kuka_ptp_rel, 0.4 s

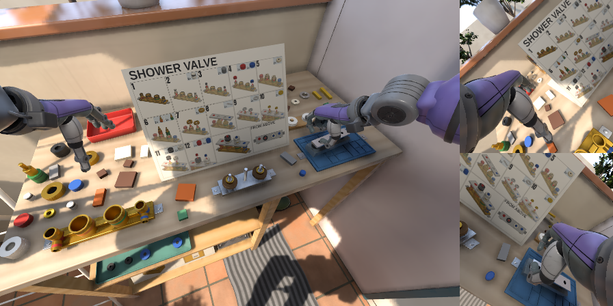R joints 128 62 -120 104 69 -33 30, 550 -249 82, 0 0 -100, 92 40 0, 18, tips 18 24 107, 17 69 108, 7 44 69, -10 42 61. L joints 79 83 -49 134 59 -71 53, 444 285 178, 0 0 -100, -100 0 0, 96, tips 15 12 123, 21 -106 124, 4 -106 125, -13 -107 122. Torso joints 396. Base. Head 0 52. Camera 173 0 489, 62 0 -78, 0 -100 0

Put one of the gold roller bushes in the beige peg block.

R: PTP_REL {A1 -2.87, A2 -5.76, A3 3.40, A4 14.33, A5 -20.38, A6 -12.28, A7 29.16}
R: GRIP(17.3)
R: SET_middle({middle_x 0.0, middle_y -0.8, middle_z 2.8})
R: SET_ring({ring_x 0.0, ring_y -0.5, ring_z 1.7})
L: PTP_REL {A1 0.24, A2 0.07, A3 0.20, A4 0.10, A5 0.28, A6 -0.19, A7 -0.05}
SET_torso({t1 -1.5})
